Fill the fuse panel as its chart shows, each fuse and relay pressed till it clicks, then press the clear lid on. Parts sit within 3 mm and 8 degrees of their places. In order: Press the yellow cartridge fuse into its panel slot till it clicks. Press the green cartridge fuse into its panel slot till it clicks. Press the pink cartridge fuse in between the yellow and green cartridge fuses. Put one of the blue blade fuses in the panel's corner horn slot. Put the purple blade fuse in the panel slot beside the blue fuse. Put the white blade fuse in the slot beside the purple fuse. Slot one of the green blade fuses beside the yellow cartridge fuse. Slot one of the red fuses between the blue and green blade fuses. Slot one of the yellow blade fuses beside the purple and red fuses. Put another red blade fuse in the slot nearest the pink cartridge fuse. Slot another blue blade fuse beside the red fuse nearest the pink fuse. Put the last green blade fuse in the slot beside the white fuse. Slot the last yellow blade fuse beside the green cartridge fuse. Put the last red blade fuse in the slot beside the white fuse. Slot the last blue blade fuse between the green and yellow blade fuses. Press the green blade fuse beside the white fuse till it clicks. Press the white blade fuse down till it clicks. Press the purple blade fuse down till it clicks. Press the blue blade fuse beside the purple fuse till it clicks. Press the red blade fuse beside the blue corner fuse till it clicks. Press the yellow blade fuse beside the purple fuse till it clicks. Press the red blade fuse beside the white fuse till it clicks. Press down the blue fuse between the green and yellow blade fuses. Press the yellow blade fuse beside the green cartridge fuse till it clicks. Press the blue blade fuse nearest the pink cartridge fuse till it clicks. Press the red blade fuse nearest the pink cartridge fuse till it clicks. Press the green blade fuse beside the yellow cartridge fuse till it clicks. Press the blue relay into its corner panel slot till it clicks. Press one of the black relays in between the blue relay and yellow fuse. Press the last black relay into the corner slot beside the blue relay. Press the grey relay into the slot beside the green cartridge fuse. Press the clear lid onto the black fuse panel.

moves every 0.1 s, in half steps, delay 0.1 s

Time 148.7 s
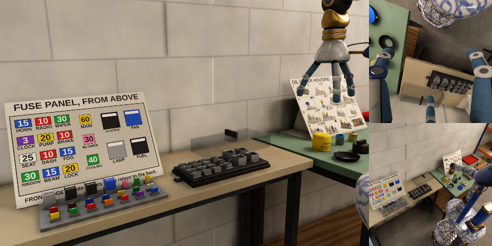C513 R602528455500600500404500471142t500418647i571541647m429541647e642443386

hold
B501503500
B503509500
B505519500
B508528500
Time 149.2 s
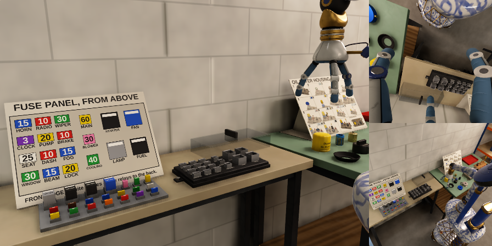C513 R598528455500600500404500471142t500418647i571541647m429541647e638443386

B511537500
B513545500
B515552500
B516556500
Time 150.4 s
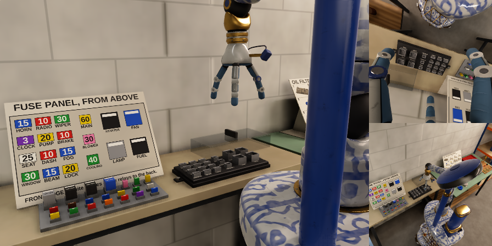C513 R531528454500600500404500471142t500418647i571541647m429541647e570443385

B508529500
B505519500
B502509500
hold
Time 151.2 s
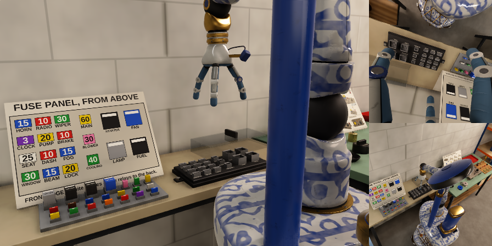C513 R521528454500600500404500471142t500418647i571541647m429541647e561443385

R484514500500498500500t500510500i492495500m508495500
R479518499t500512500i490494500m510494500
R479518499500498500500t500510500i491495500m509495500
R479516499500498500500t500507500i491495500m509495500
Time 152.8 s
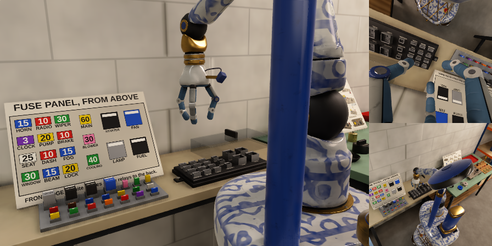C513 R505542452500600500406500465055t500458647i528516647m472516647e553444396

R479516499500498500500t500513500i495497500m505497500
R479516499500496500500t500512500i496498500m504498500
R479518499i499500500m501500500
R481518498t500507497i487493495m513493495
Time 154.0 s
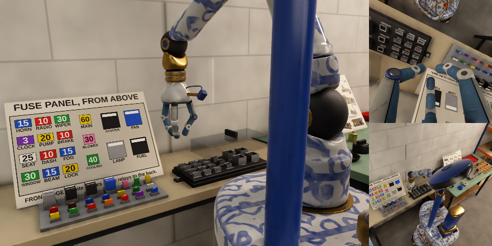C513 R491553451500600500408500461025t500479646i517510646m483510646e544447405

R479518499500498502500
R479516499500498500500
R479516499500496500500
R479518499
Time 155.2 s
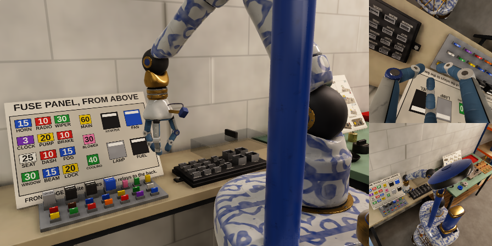C513 R478565450500600500410500457027t500479647i518511647m481511647e533453413

R479520499500498500500
R479520499
R481518498500498500500
R483518498
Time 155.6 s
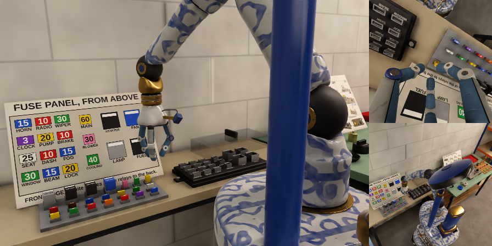C513 R474569450500600500411500455027t500479647i518511647m481511647e529456416

R481520498500498500500
R482522500500498502500
R485520499500498502500
R492512500
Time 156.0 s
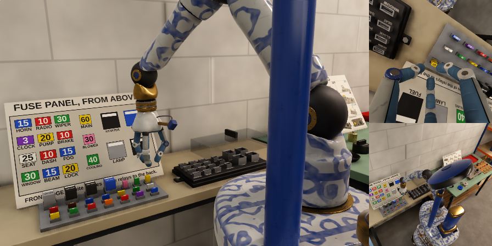C513 R470574450500600500411500454027t500479647i518511647m481511647e526459418

hold
hold
hold
R500508498500498500500
R498514499
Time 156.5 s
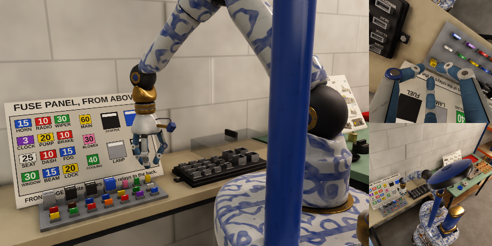C513 R469575450500600500411500453027t500479647i518511647m481511647e524460419

R498512500
hold
hold
hold
R500512498t500502499i498499499m502499499
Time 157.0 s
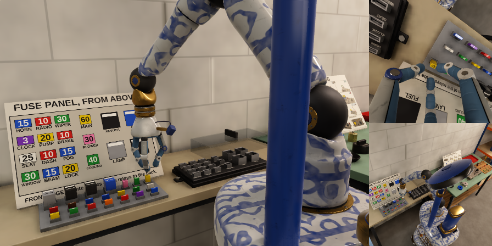C513 R469577450500600500412500453027t500479647i518511647m481511647e523461420

R501524496t500508497i490494496m510494496
R501530496t500502499i498498499m502498499
R501528496t500507497i491494495m510494495
R501524498t500497502i503502502m497502502
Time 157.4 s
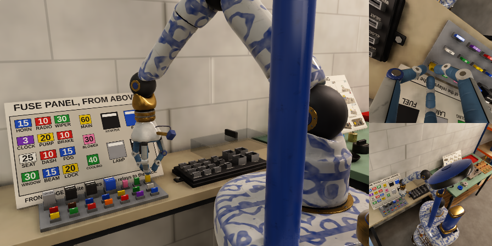C513 R469581449500600500412500453015t500484645i513508644m487508644e522462421

R500516500t500502500i497498499m503498499
Rt500496503i506504504m494504504
Rt500498501
Rt500497501
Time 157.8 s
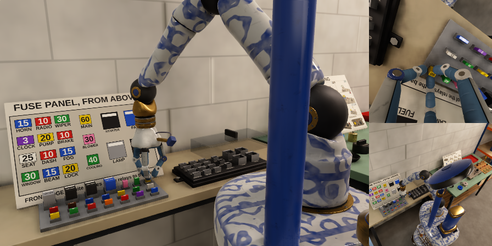C513 R469584449500600499412500453014t500484646i513507645m487507645e520464422

hold
Rt500503500i497498500m503498500
Rt500505500i495497500m505497500
Rt500505500
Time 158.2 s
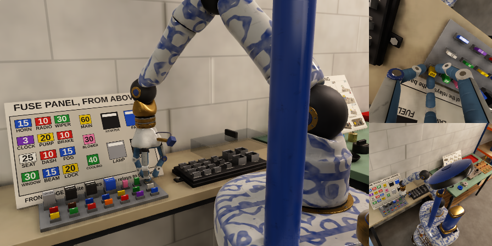C513 R469584449500600500412500453019t500483647i516509647m485509647e520464422

Rt500505500i495497499m505497499
Rt500503499i495497498m505497498
Rt500508496i488493493m512493493
R500498500t500513492i481490487m519490487
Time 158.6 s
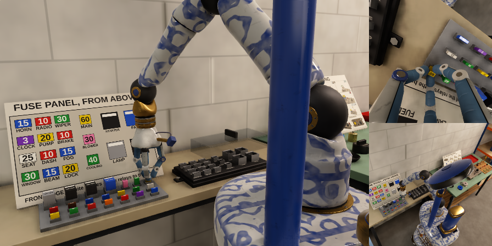C513 R469584449500600500412500453008t500489646i511505646m489505646e520464422

R500484500t500510494i484492489m516492489
R503466503t500511494i481491488m519491488
R517448510t500513492i478489485m522489485
R534438523t500514491i477489484m523489484
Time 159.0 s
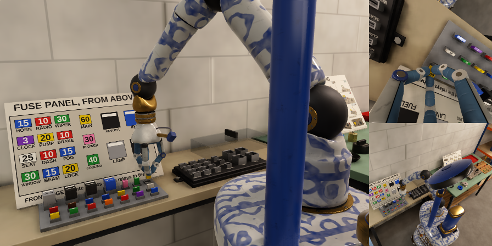C513 R469580449500600500412500453005t500491644i511504645m490504645e522462421

R558450538
R577470550t500514492
R587488558
R590496559
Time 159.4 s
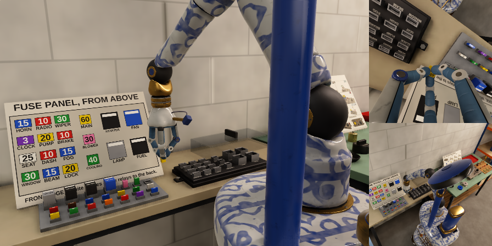C513 R482571458499600500412499453005t500491644i510504645m490504645e532457419

R589500557
R590500559
R587498558
R587500558
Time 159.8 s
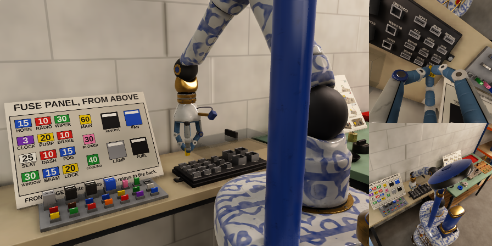C513 R501571471499600500412499453005t500491644i510504645m490504645e541455422

R585502556
R578504552
R563510541
R548516530i476490484m524489484
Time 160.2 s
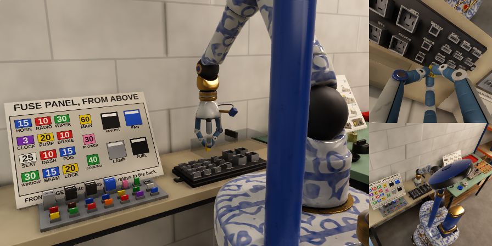C513 R520572483499600500412499453005t500491644i510504645m490504645e549456428

R527520518
R510520508
R500512500
hold
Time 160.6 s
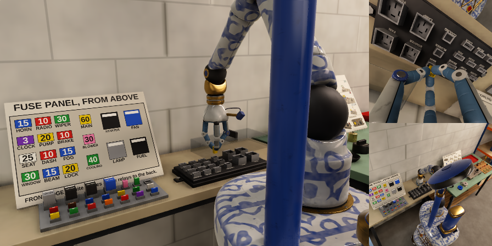C513 R523576485500600500412500453005t500491644i510505645m490504645e550458430

hold
R500500500
hold
R500506502499500502500
R501514506494500512500e510510518
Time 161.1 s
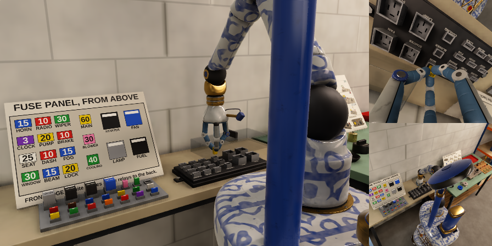C513 R523576485499600500412499453005t500491644i510505645m490504645e550458431

R502516508493500514500t500513493m524490483
R503512505
R502508500
R500506500
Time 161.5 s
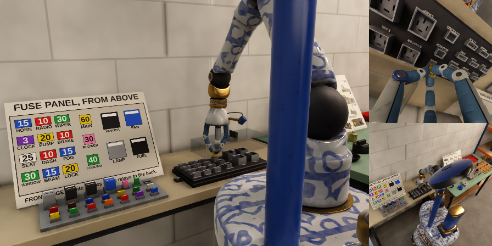C513 R523579486493600497412492453005t500491644i510505645m490505645e552460434

R500506500
R500506500
R500506500
R500506500t500510494i476491484m524491484
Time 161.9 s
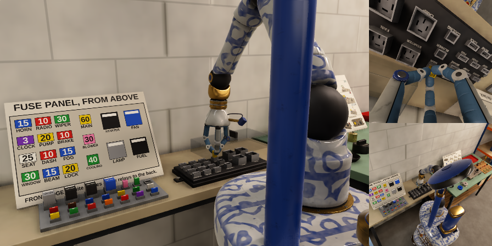C513 R523580487493600497412492453004t500493644i510504645m490504645e552460435

hold
hold
R500508500
R500514500i475492484m525492484
R500518498
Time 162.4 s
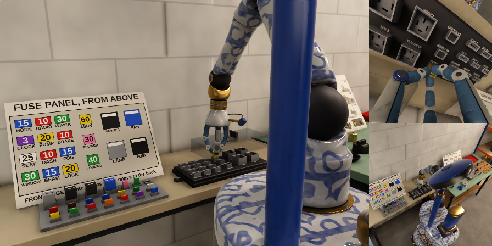C513 R523580487493600497412492453004t500492644i510504645m490504645e552460435

R500518498
R500522498
R500524498t500512492i477489484m523488484
R500520498
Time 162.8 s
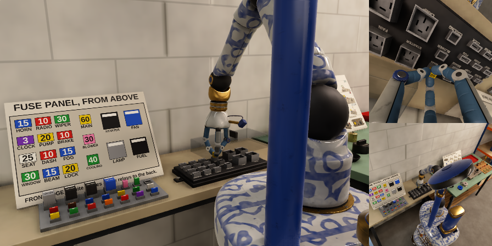C513 R523582487493600497412492453003t500493643i510504645m490504645e551461436

hold
R500516500
hold
Rt500509495i483492489m517492489
R500510500t500503498i494497497m506497497
R500504500t500499500i500500501m500500501
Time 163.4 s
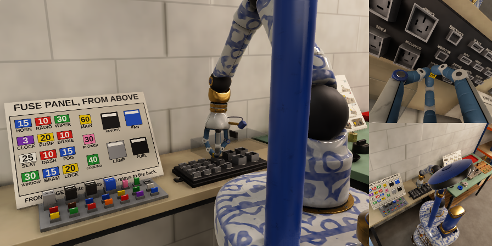C513 R523582487493600497412492453004t500492643i511504644m490503644e551461436

R500500498t500499500i501501500m499500500
R500494498t500498500i501501500m499501500
R500480498t500498500i501501500m499501500
R493466496500500498500t500494501i504504500m495504500
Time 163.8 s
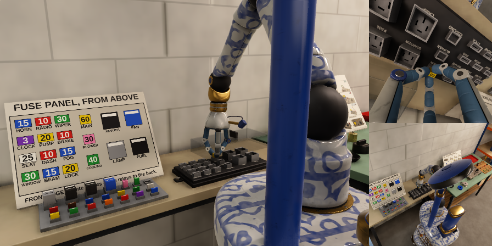C513 R523581486493600497412492453009t500489643i513504645m488504645e551461436

R468460479t500492502i505505501m494506501
R439464461501500498500t500492502i505505501
R420476447t500495502
R410490441501500498500t500497502i502502501
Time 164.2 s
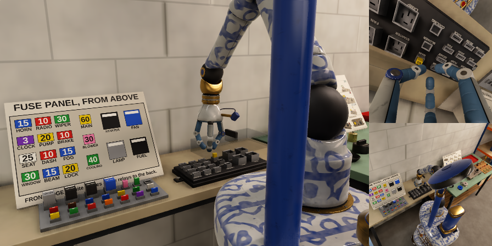C513 R512573479495600498412494453024t500481645i518509646m482510646e547456428

R406498440t500498501
R403500436501500498500
R405500438m500501500
R405500438500498498500
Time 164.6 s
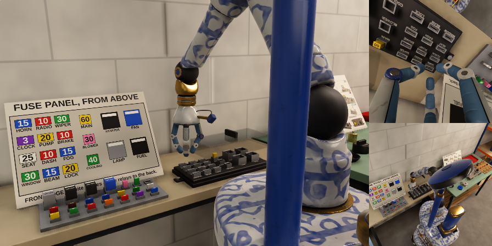C513 R495573467497600499412496453026t500479646i518510646m482510646e540456424

R408500439500500498500
R408500439501500498500
R410502439
R413506444502500500500
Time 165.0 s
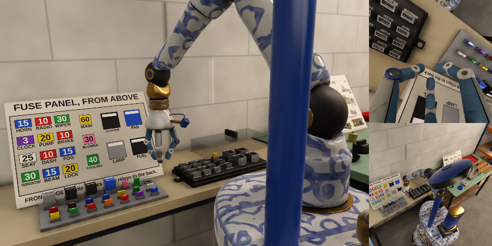C513 R476573454499600499412498453026t500479646i518510646m482511646e530458421

R427514453502500500500
R446522463e456520490
R471524480500500500500
R488522493
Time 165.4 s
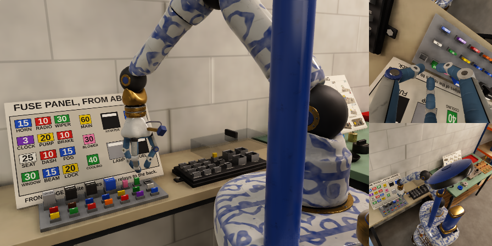C513 R462577445500600500412500453026t500479646i518510646m482511646e520462418

R498514499500500500500
R500504500
hold
hold
R502514500t500505500i495498500m504497500
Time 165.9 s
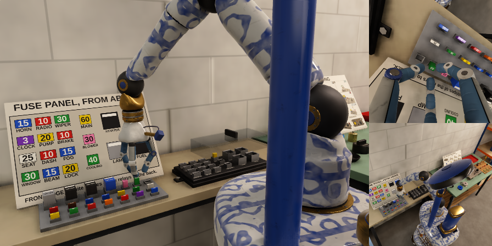C513 R461579445500600500412500453026t500479646i518510646m482511646e518463418

R502526500t500510500i491495500m509495500
R500528500t500504498i494497497m505497498
R500520500t500501500i499499500m501500500
R502512500t500503500i498499500m503498500
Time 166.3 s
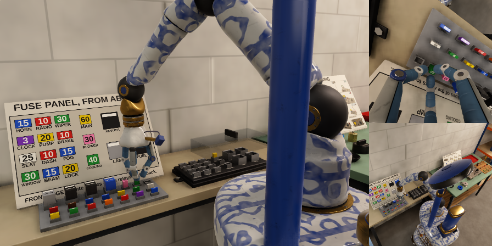C513 R461583445500600500412500453012t500486646i512507646m488507646e516465419

Rt500506498i493496497m507496497
R500500500t500513493i483490490m517490490
Rt500517490i476487483m523487483
Rt500514491i478489484
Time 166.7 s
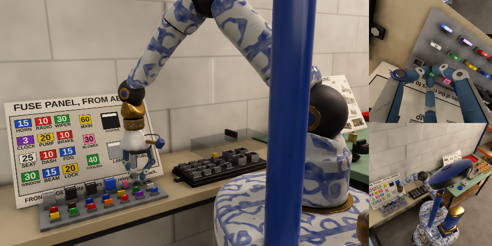C513 R461585444500600500412500453007t500490644i511505645m489505645e516466420

Rt500513493m522490485
hold
hold
Ri478490485
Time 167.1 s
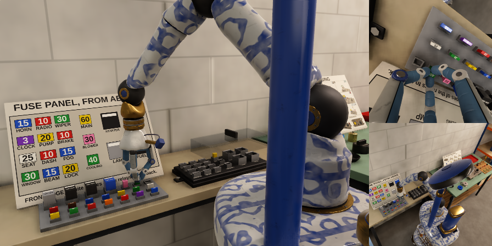C513 R461585444500600500412500453005t500491644i510504645m490504645e516466420

R500496500
R500480500
R507462503
R529444510
